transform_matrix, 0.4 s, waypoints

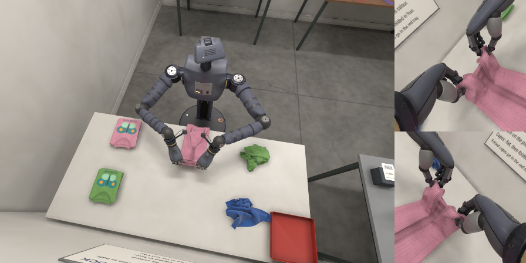R 623 -62 130, 10 14 -99, 86 49 16, 1, tips 16 41 123, 21 58 125, 4 57 124, -13 53 122, -27 55 109. L 623 70 129, 10 -13 -99, -86 49 -15, 2, tips 16 -40 123, 21 -57 125, 5 -58 125, -13 -53 122, -27 -54 110. Base. Camera 929 98 1298, -41 -7 -91, -18 98 1
right matrix: -0.508 0.855 0.101 0.623 0.859 0.494 0.135 -0.062 0.066 0.155 -0.986 0.130; gripper: 0.001; thumb: 0.016 0.041 0.123; index: 0.021 0.058 0.125; middle: 0.004 0.057 0.124; ring: -0.013 0.053 0.122; little: -0.027 0.055 0.109
left matrix: -0.500 -0.861 0.096 0.623 -0.863 0.487 -0.133 0.070 0.067 -0.150 -0.986 0.129; gripper: 0.002; thumb: 0.016 -0.040 0.123; index: 0.021 -0.057 0.125; middle: 0.005 -0.058 0.125; ring: -0.013 -0.053 0.122; little: -0.027 -0.054 0.110
base: 0.000 0.000 0.000

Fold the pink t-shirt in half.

right matrix: -0.509 0.855 0.099 0.577 0.858 0.495 0.139 -0.062 0.070 0.156 -0.985 0.172; gripper: 0.000; thumb: 0.016 0.047 0.121; index: 0.020 0.054 0.123; middle: 0.004 0.056 0.124
left matrix: -0.501 -0.860 0.097 0.577 -0.863 0.488 -0.135 0.071 0.069 -0.151 -0.986 0.170; gripper: 0.000; thumb: 0.016 -0.045 0.121; index: 0.021 -0.051 0.123; middle: 0.004 -0.057 0.124; little: -0.027 -0.055 0.110
